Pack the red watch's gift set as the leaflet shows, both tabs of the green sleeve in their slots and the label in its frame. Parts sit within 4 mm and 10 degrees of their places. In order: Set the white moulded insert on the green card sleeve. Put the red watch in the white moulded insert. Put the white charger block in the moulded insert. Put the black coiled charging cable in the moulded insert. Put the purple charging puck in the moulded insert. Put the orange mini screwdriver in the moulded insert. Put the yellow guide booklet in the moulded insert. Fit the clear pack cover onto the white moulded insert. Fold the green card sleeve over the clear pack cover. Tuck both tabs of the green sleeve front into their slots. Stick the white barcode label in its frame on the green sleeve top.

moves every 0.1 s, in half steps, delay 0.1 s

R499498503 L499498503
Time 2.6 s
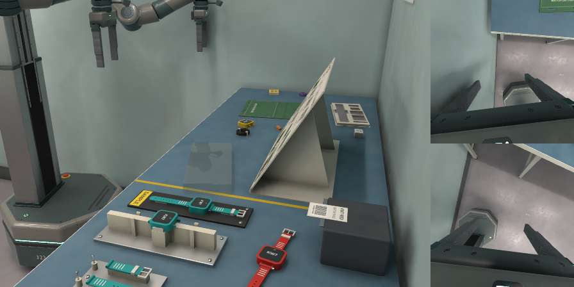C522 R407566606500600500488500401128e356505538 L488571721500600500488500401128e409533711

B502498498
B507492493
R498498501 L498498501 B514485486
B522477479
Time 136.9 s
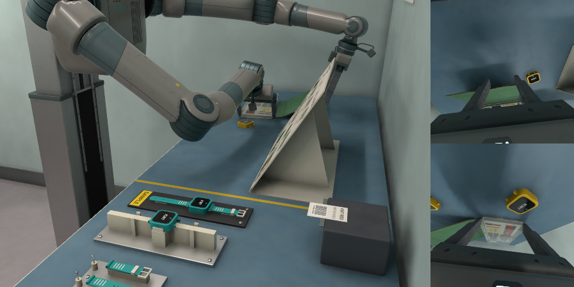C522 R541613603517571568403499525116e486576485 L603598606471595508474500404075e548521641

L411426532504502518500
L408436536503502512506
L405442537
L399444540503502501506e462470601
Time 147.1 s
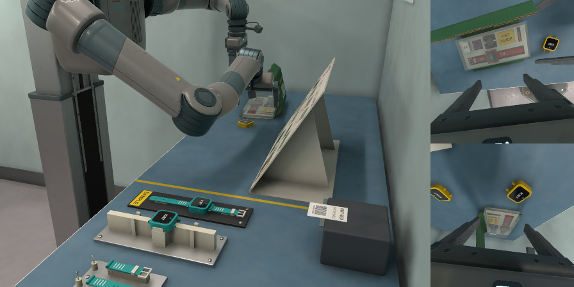C522 R540602600518571568403500526128e489571480 L525590634503600507467508406120e498513710

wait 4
L498500501
hold
hold
L497498499
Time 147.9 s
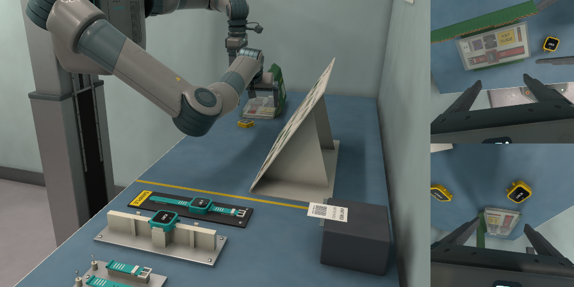C522 R540602600518571568403500526128e489571480 L525590634503600507467508406120e498513710

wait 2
R503514505 L505474493495496509500
R507530510502500499500 L519450489491490518500
R507546514 L547422482494490525500
R505548515e491518513 L575408477501494529500e572472452
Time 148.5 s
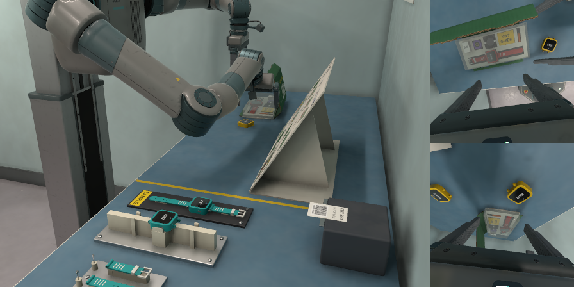C522 R541604600518571568403500526128e488572481 L526587634499600505469505405120e499513710

R504544513e492518520 L604408467505498529500
R503534510 L624422462508500530500
R501524506 L635452457509500527500
R497514504499500498460 L637482458510500524500
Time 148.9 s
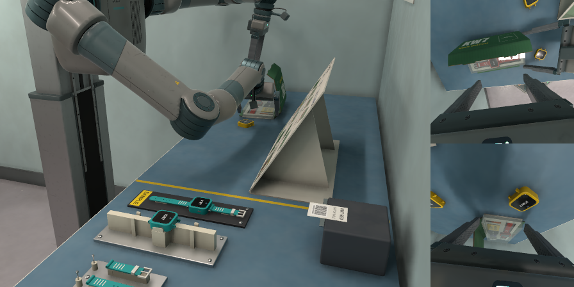C522 R542612603518570569403500526128e487575484 L541573630482598506471500404120e512508700

R496506502499500498460 L622514463508500521500
R497500499500500500460 L599538470508500516500
R497500499500500500490 L565554482505500511500
R497500499500500500490 L535558490
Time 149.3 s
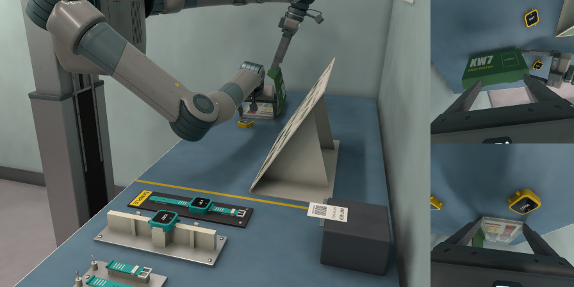C522 R542613603518570569403500526116e486576485 L562573623469594509471500404120e529508683

R497500499499500498490 L514548497
L503532501
R497504499497500499500
R497506499496500500500
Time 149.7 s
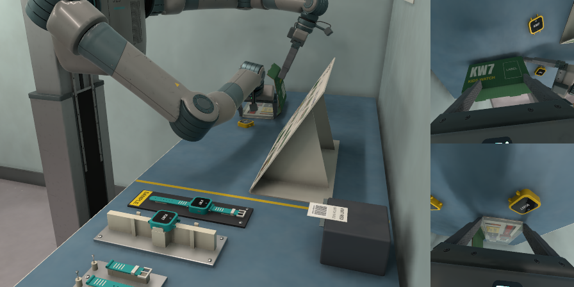C522 R542613603518570569403500526116e486576484 L567581622466593511471500404120e532511678

L497500499
hold
hold
L487504502
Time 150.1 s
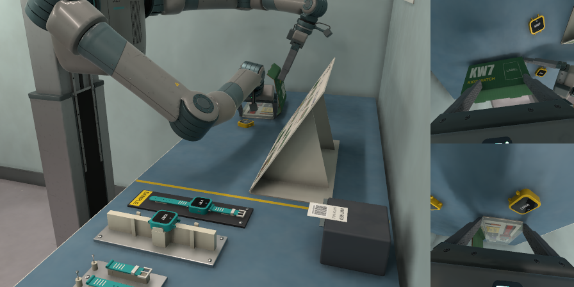C522 R542613603518571568403500526116e486576485 L567582622467594511471501404120e532512678

L478510504e494500510
L462512509e487498520
L451512513
L437516517
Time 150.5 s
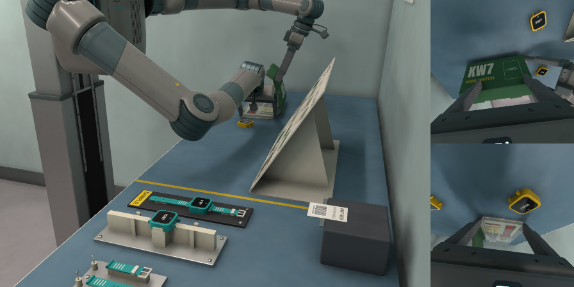C522 R542613603518571568403500526116e487575485 L563583623467594511471501404120e531512680

L427524520502498499500
L419534521
L417544522
L419556521
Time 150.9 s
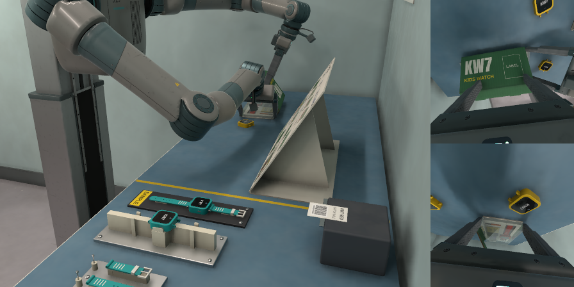C522 R542613603518571568403500526116e487576485 L552588626468594511472502404120e526513687

L425566519503498501500
L434568516
L446564513
L459552511500498500500
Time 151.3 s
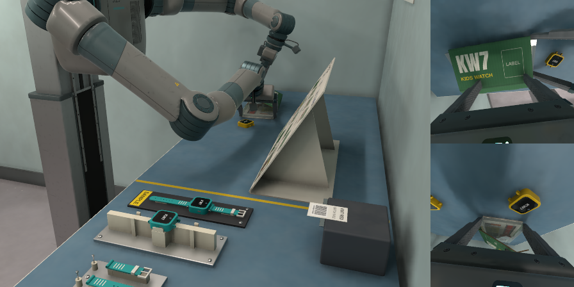C522 R542613603518571568403500526116e487576485 L540598630467594512473503404120e520517692

L469540509
L474528506
L478520504
L484512503
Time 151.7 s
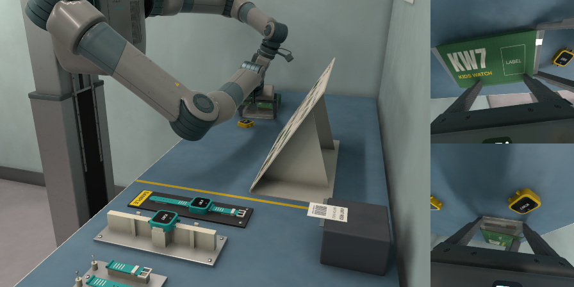C522 R542613603518571568403500526116e487576485 L535605631467594512474503404120e518519695

hold
L494500501
hold
hold
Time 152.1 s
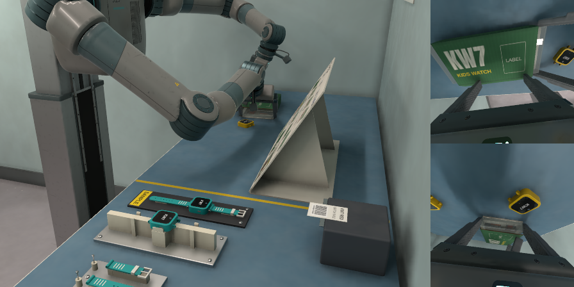C522 R542613603518571568403500526116e487576485 L534606631467594511474502404120e517520695

hold
L484500503498498501500
L470504506496496502500
L461510510496494502500
L461516510496494502500
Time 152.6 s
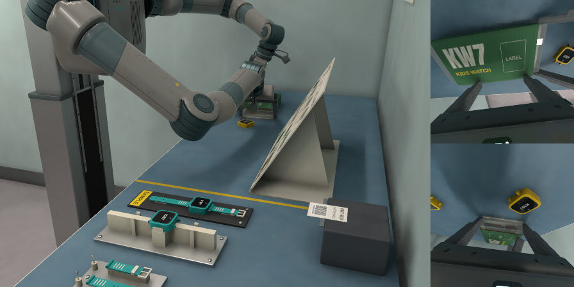C522 R542613603518571568403500526116e487576485 L532607632467594510474502403120e516520697

L466520508498492501500
L470524506500490500500
L473526504500488500500e489500510
L476528505502488499500
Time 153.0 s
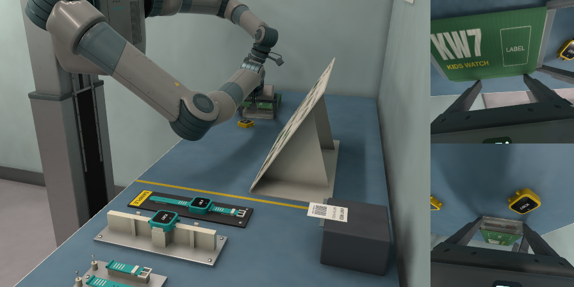C522 R542613603518571568403500526116e487576485 L527610633466594507479500402120e512521700

L481526502499488498500
L485524501500488500500
L491518500
L496510500501496497500
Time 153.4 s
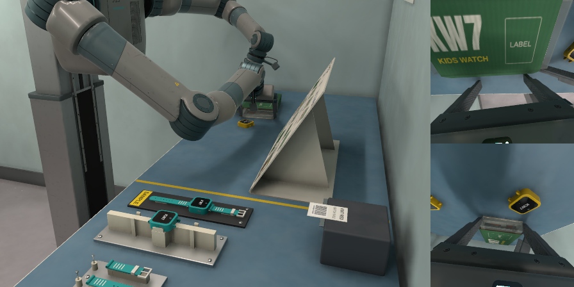C522 R542613603518571568403500526116e487576485 L523614634465594505485500401120e510521701

L502502499500498491500
L507498497498500483500
L509496496497498475500
L513498496496500469500
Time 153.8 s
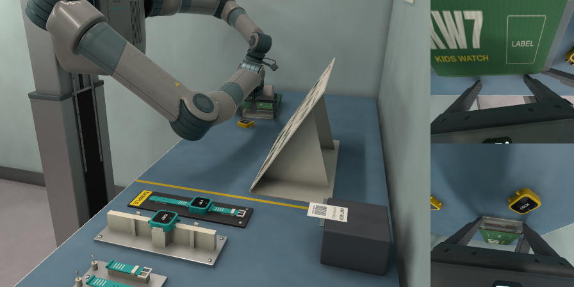C522 R542613603518571568403500526116e487575485 L523616634469595504487500401120e509521702

L515498495495498462500
L517498494496500460500
L517500494495500462500
L517500494496498469500
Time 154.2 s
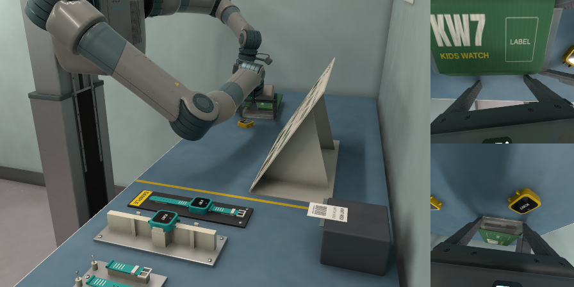C522 R542613603518571568403500526116e487575485 L525616633487599502487500401120e504520706

L513498494497498479500
L509498496
hold
hold
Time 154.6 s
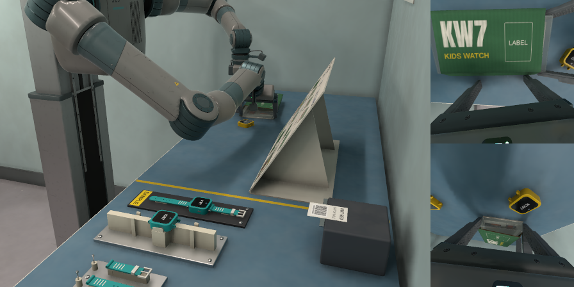C522 R542613603518571568403500526116e487575485 L527616633501600500486500401119e501520708

hold
L505486496520498499500
L504474494541498498500
L506462490562500495500e632524392
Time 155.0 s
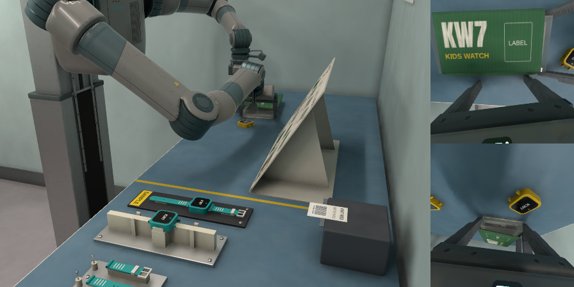C522 R542613603518571568403500526116e487575485 L527615633501600505486505401120e502520707

L509458487566504490500e640526368
L518464487552518488500e608520388
L525474488532534489500e565508428
L530488492513546494500
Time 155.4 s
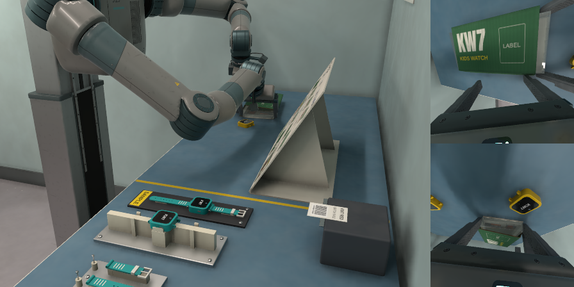C522 R543613603518571568403500526116e487575485 L528610632506593537481537409119e522524690

L530496492499550498500
L524502495487540502500
L518506496482526504500
L511508499482512504500
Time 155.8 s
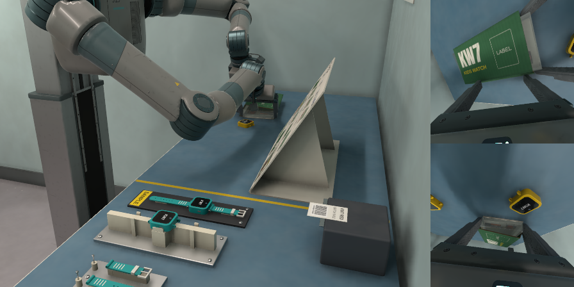C522 R543613603518571568403500526116e487575485 L532609631515593534459537417120e523523688

L506508499485504505500
L504508500487500504500
L504510500485496505500
L506510499485492505500
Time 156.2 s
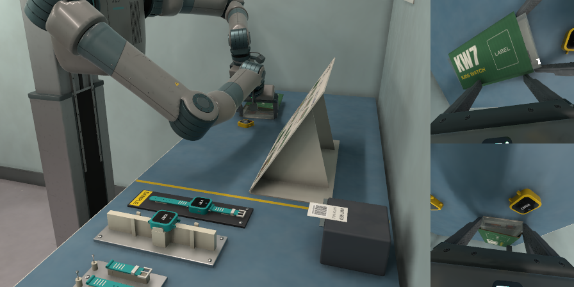C522 R543613603518571568403500526116e487575485 L533610631513595527453530417120e519522694

L506510499485488505500
L508510498484484503500
L508510498484482503500
L508512498483480502500
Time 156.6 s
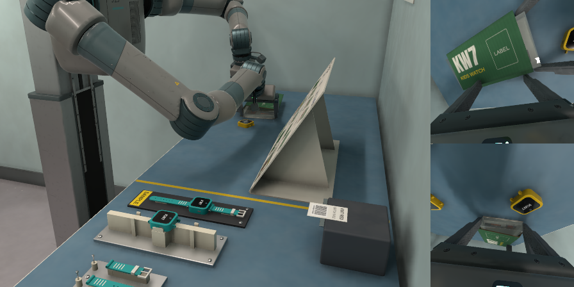C522 R543613603518571568403500525116e487575485 L533610631511596526452529417120e518522694

L508512498483478502500
L511512499483476502500
L513512498481476502500
L513510498481476502500
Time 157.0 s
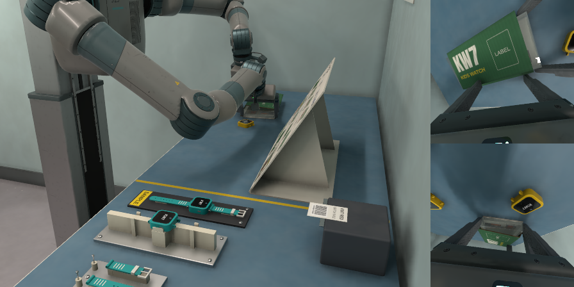C522 R543613603518571568403500525116e487575486 L533610631511595528455530416120e518522694

L514510497480476501500
L513510498480480501500
L511510499482486500500
L507510501482492500500
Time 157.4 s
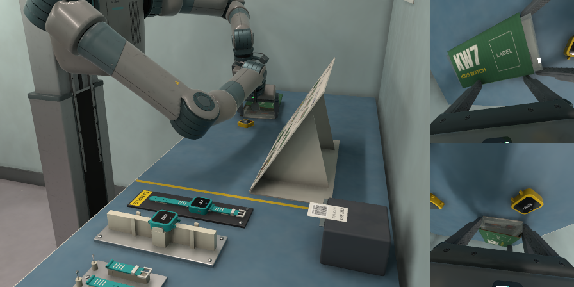C522 R543613603518571568403500525116e487575486 L533610631509595529459530414120e519522693

L504510500482496500500
L503510501482498500500
L503508501482502500500
L501508502483504502500
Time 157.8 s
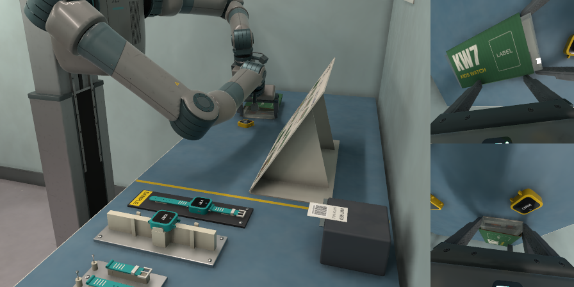C522 R543613603518571568403500526116e487575485 L533611631509596526458528414120e518522694

L501506502483506502500
L501508502484504503500
L500510500484502503500
L500512500485500505500
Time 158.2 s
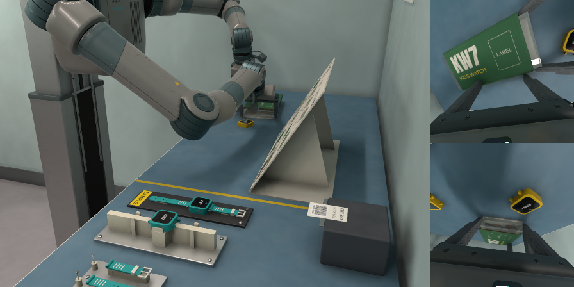C522 R543613603518571568403500526116e487575485 L533611632509598520454522414120e514521698

L503512501489500505500
R491504500 L502508499502502499500
R491502500500500500500 L504500498516502492500
R493500499 L506496495519502489500e545508456
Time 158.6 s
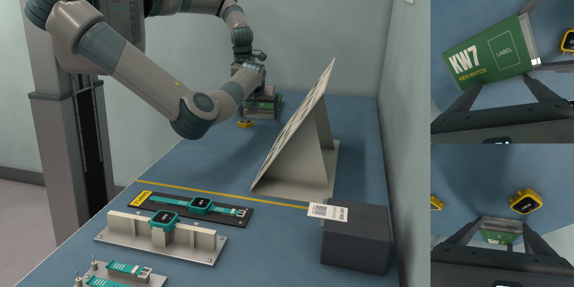C522 R543613603518571568403500526116e487575485 L533611632509598518453520414120e512521700

R493500499502500499500 L508490494519500489500
L505490496513502489500
L499494498507504492500
R492502502500498500500 L494496501504506494500
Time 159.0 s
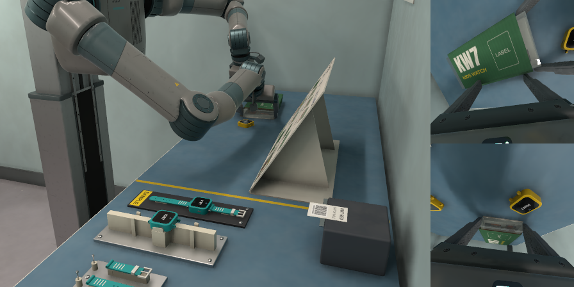C522 R543613603519571568404500527116e487576485 L533610631514595527452531418120e518522694

L492498502501504497500
R492502502498498501500 L494498501
L496500500
hold
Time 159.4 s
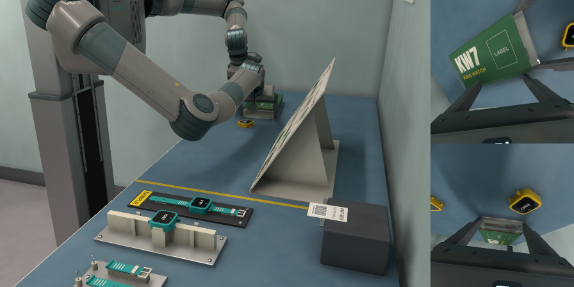C522 R543613603519571568404500527116e487576485 L532610631516595527451532419120e518522694

L497500499502500499500
hold
hold
hold
R493504499 L502498499502496499500
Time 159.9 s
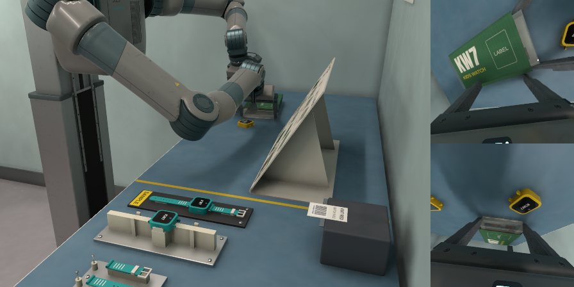C522 R543613603519571568404500527116e487575485 L532610631516595528450532419120e518522694

R493506499497498499500 L504496498502492499500
L505494497501488497500
L507496497501486497500
L510498497501486497500
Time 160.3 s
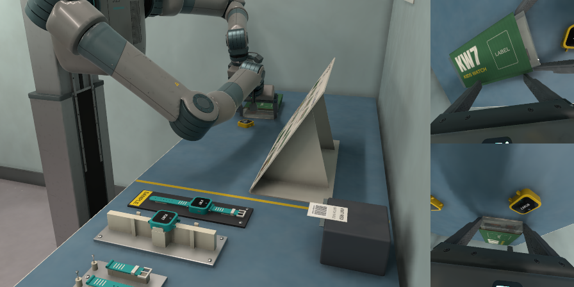C522 R543613603519571568404500527116e487576485 L532610631515595529453532418120e519522693

L510498497501486497500
L512498497501486497500
L513500496500488496500
R494506501 L513500496500490496500
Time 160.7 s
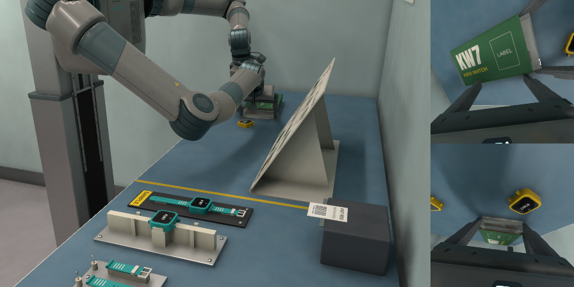C522 R543613603519571568404500527116e487575485 L533610631512595530458532415120e520522692

hold
hold
hold
hold
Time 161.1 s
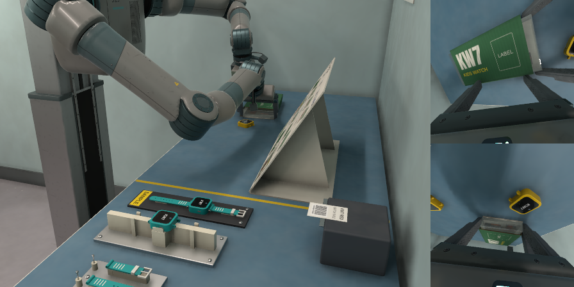C522 R543613603519571568404500527116e487575485 L533610631511595531459532415120e521522691

hold
hold
hold
hold
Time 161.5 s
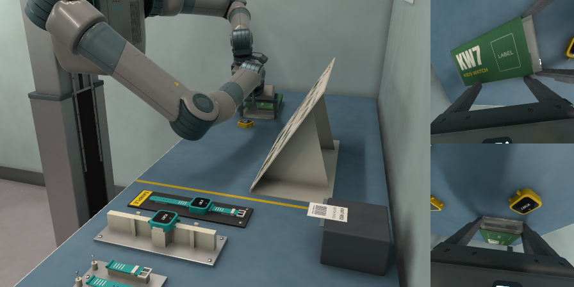C522 R543613603519571568404500527116e487575485 L534610631511595531460532414120e521522691

hold
hold
L508500498498494496500
L510502497495492498500
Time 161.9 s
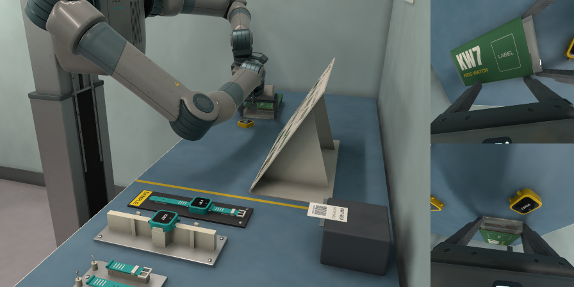C522 R543613603519571568404500527116e487575485 L534610631511595531460533414120e521522691

L510504497493490499500
L512506497490488498500
L513508498490490498500
L514508497489490496500
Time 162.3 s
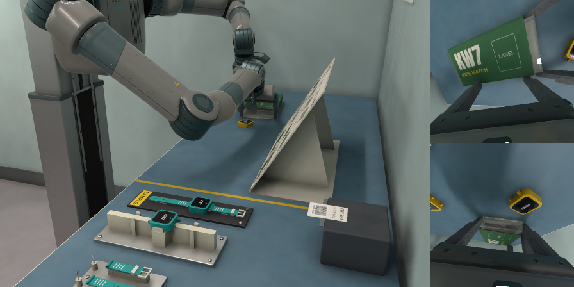C522 R543613603519571568404500527116e487575485 L533610631508596528462528412120e519522693

L514508497489492496500
L514508497489492496500
hold
L514506497493494495500
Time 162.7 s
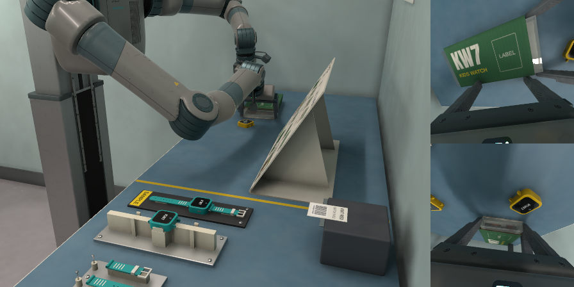C522 R543613603519571568404500527116e487575485 L533611631505597523462523410119e517521695

hold
hold
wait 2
L512506497495496494500
L512506497495498494500
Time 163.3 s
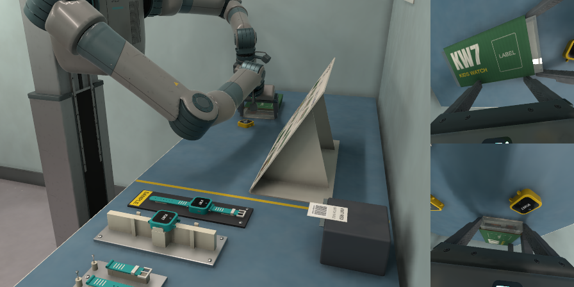C522 R543613603519571568404500527116e487575485 L533611631506597523462523410119e516521696

L510506497
L508506498494500496500
L508506498494502496500
L508508498492502497500
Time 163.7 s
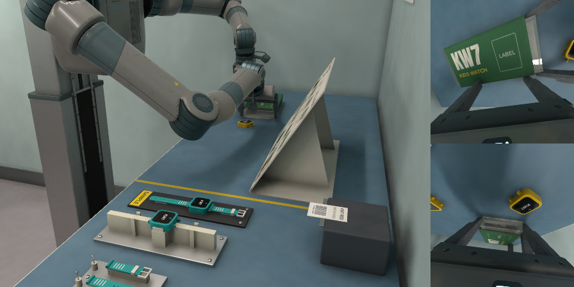C522 R543613603519571568404500527116e487575485 L534611631507597522462523411120e516522696

L506508499491502500500
hold
hold
hold
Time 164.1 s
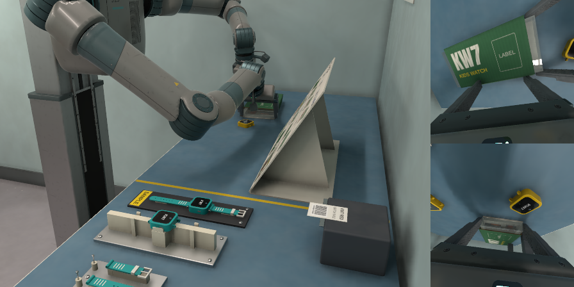C522 R543613603519571568404500527116e487575485 L534611631507597522461523411120e515521697

hold
L506506499495502498500
L506502499498502496500
L504500498501504497500
L504498498503504496500
hold
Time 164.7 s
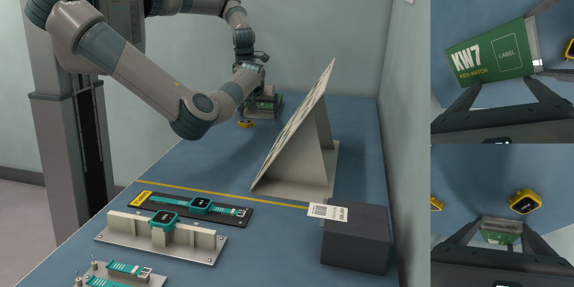C522 R543613603519571568404500527116e487575485 L534611631508597522460523411120e515521697

hold
L500498500
hold
hold
L500504500496498500500
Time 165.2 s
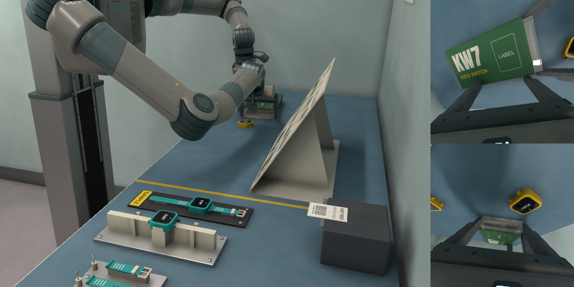C522 R543613603519571568404500527116e487575485 L534611631509597522459524412121e516522696

L500508500490500503500
L501510502487500504500
L501512502487498504500
hold
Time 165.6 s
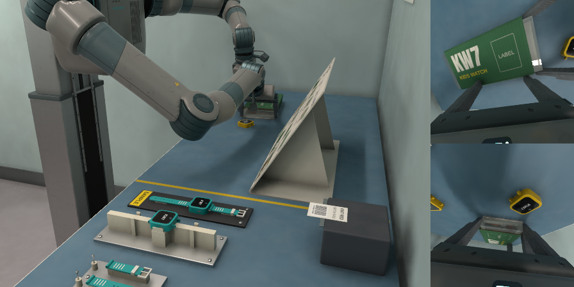C522 R543613603519571568404500527116e487575485 L534611631508598520458521412120e514521698

L501512502
R492504502 L500508500500500500500
R493502499500498500500 L498502501505502497500
R491500500 L498498501511506495500
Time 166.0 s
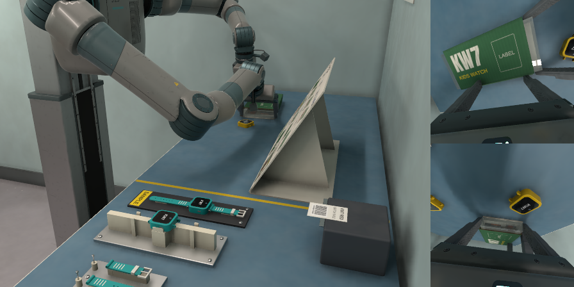C522 R543613603519571568404500527116e487575485 L534611631508598518459520411120e513521699

R491498500502498499500 L497492499511508495500
L495488498511512495500
R494500501 L492488497509514496500
R494502501500498500500 L490492498507514497500
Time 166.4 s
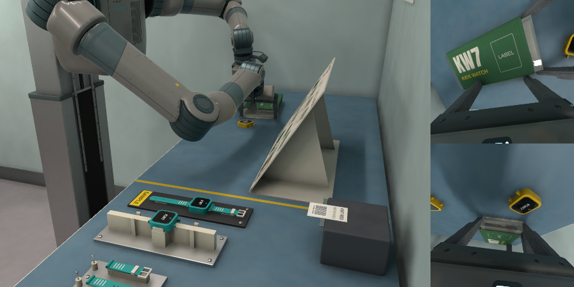C522 R543613603519571568404500527116e486576485 L534611631511596524456526414120e516522696

L491496500505510497500
R496502500498498501500
L496498500
L496498500500502500500
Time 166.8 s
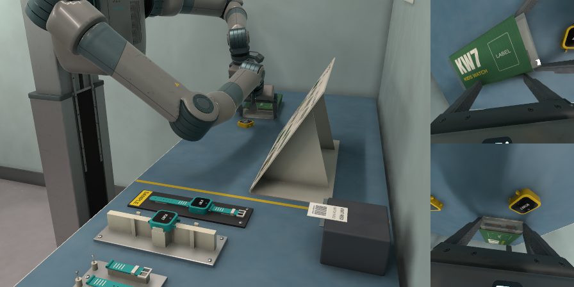C522 R542613603519571568404500527116e486576485 L533610631515595526451530418120e517522695

hold
L497498499
Le504492498
hold
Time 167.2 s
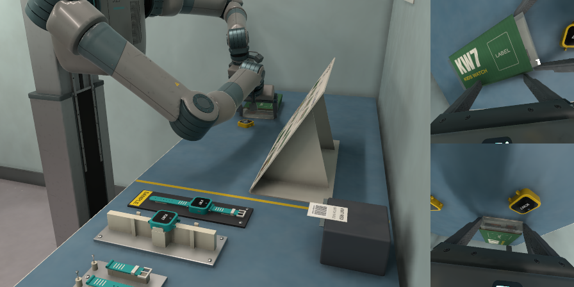C522 R542613603519571568404500527116e487575485 L533610631515595526450530419120e517522695

hold
hold
hold
R496502500500498500512 L496494500500498500500
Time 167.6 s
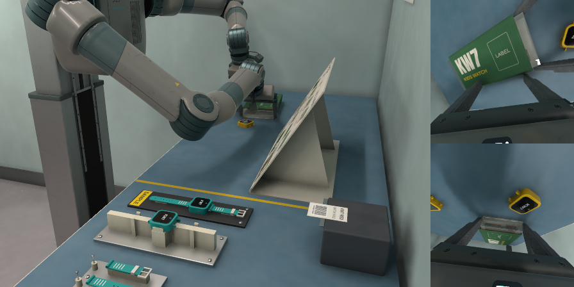C522 R542613603519571568404500527116e487575485 L533610631515595526450530419120e517521695

L494486501498496501500
R496500500 L486468503495492503500
R496490497 L477448507489490505500
R496476491502500499500 L471424509484486508500
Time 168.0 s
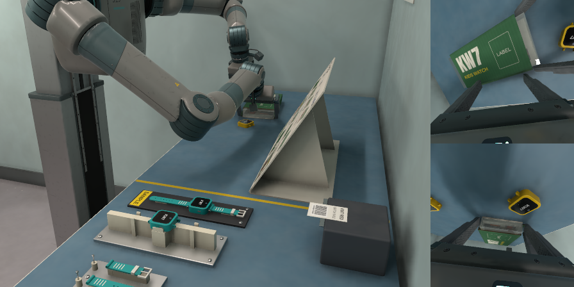C522 R542614603518571568403500526128e486576485 L532607632513596525452528417120e517521696

R495460485 L469410510478484510500
R492442479 L470412508475478512500
R492432479 L472428507475476512500
R495446485 L481454502480480510500
